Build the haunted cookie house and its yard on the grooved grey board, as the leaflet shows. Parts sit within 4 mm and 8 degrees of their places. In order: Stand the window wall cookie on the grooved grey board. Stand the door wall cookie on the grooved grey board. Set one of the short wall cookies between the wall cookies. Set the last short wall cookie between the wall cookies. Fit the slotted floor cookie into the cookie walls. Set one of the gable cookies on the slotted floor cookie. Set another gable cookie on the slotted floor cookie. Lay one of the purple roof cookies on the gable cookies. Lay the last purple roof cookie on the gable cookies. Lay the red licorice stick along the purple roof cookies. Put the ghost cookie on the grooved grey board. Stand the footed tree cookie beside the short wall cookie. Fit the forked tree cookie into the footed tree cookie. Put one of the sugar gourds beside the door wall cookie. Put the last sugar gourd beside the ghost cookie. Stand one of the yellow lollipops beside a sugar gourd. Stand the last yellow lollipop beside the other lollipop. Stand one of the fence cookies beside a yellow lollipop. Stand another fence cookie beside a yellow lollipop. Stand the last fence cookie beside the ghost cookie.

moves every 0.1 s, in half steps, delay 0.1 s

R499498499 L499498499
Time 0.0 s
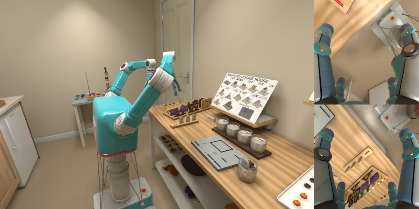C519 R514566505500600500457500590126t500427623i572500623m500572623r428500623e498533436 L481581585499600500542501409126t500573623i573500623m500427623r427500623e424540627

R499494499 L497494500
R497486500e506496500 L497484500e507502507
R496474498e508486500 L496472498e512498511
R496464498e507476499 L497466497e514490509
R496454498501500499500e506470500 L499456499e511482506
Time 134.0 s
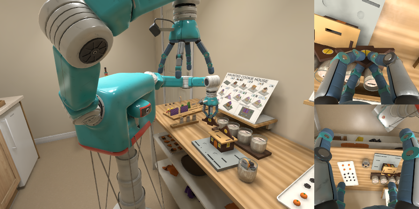C519 R515513368500600500534500594126t500427623i572500623m500572623r428500623e461488329 L573601474499600500403499525009t500511623i512500623m500489623r488500623e549559541

L526500421499536499500
L523510423499534499500
L517520441499524499500i495501498m499506497r507501496
L507530469499512499500
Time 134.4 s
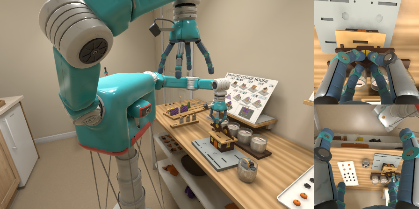C519 R516513367500600500534500594126t500427623i572500623m500572623r428500623e461488329 L578603458500600500412500547009t500511623i512500622m500489623r488500623e554559526

L502526493500504500500
L499512501i495501498m499506497r507501497
hold
hold
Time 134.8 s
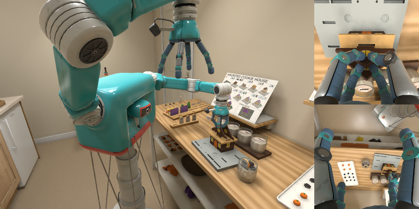C519 R516513368500600500534500594126t500427623i572500623m500572623r428500623e461488329 L578607457500600500413500548009t500511623i512500623m500489623r488500623e554561525

hold
Li495501498m499506498r507501497
Li495501498m499506498r507501497
L500498500501498501500t500495497i495501497m499506497r507501496
L500500500505498503500i495501498m499506497r507501496
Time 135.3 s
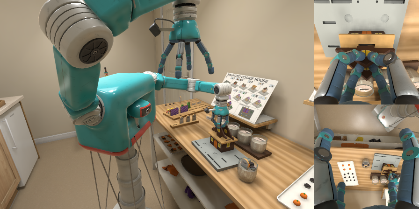C519 R516513368500600500534500594126t500427623i572500623m500572623r428500623e461488329 L578607457500600500412500548009t500511623i512500623m500489623r488500623e554561525

L500500500507498505500i495501498m499506497r507501497
L499500501505496506500i495501498m499506497r507501497
Li495501498m499506497r507501497
Li495501497m499506497r507501496
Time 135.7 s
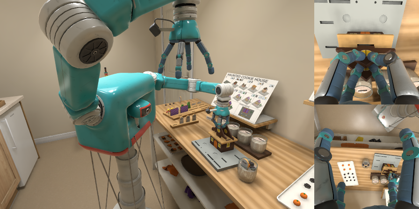C519 R516513367500600500535500594126t500427623i572500623m500572623r428500623e461488329 L578608457496600504411494546009t500511623i512500623m500489623r488500623e555561522

Li495501497m499506497r507501496
Li495501498r507501497
Li495501498m499506497r507501497
Li495502498m499506497r507501497
L499496501497502497500i495502498r507502497
Li495502498r507502497
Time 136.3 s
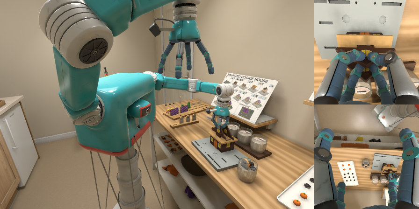C519 R516513368500600500535500594126t500427623i572500623m500572623r428500623e461488329 L578608457496600504411495546009t500511623i512500623m500489623r488500623e555561523

L499498501496500498500i495502498r507502497
Li495502497m499506497r507502496
Li495502497m499505497r507502496
Li495502498r507502497
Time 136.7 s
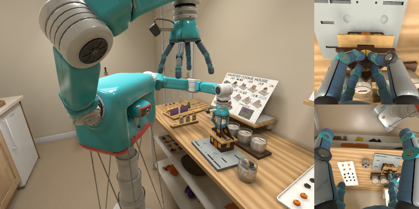C519 R516513368500600500535500594126t500427623i572500623m500572623r428500623e461488329 L579608457497600502412497546009t500511623i512500623m500489623r489500623e554561524

Li495502498m499506497r507502497
Li495502498m499506498r507502497
L499500501i495502498m499506498r507502497
L500504503t500495498i495502498r507502497
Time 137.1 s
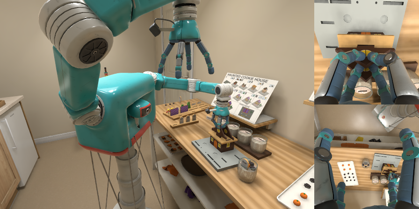C519 R516513368500600500535500594126t500427623i572500623m500572623r428500623e461488329 L579608457497600502412497546009t500511623i512500623m500489623r488500623e554561524

L499506501i495502498m499506497r507502496
L499504501i495502498m499506497r507502496
Li495502498m499506497r507502497
Li495502497m499505497r507502496
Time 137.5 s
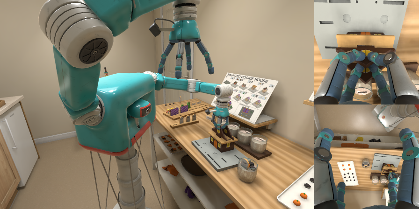C519 R516513368500600500534500594126t500427623i572500623m500572623r428500623e461488329 L579609458497600502412497546009t500511623i512500623m500489623r489500623e554562524

Li495502497m499505497r507502496
Li495502497m499505497r507502496
L497498500i495502498m499506498r507502497
L499506499i495502498m499506498r507502497
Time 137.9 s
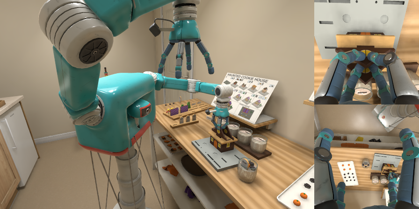C519 R516513368500600500535500594126t500427623i572500623m500572623r428500623e461488329 L579609458497600502412497546009t500511623i512500622m500489623r488500623e554562524

L500512500i495502498m499506498r507502497
L499510501i495502498m499506497r507502497
Li495502498m499506497r507502497
Li495502498m499506497r507502497
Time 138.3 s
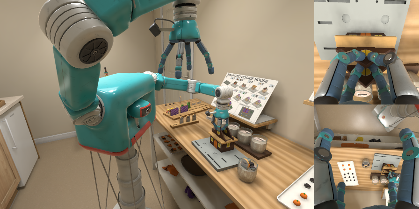C519 R516513368500600500534500594126t500427623i572500623m500572623r428500623e461488329 L579612458497600502412497546009t500511623i512500623m500489623r488500623e554563524

Li495502497m499505497r507502496
Lt500496498i496501498m499504498r505501497
Lt500499499i499500499m500501499r502501499
Lt500501500i501500500m500499500r499500500
Lt500502500i502500500m500498500r498500500
Lt500503500i503500500m500497500r497500500
Lt500504500i505500500m500496500r496500500
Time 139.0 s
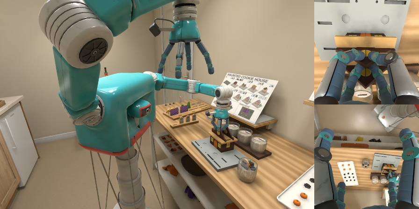C519 R516513368500600500535500594126t500427623i572500623m500572623r428500623e461488329 L579612458497600502412497546014t500514623i514500623m500486623r486500623e554563524

Lt500508500i508500500m500492500r492500500
Lt500506500i505500500m500494500r494500500
hold
hold
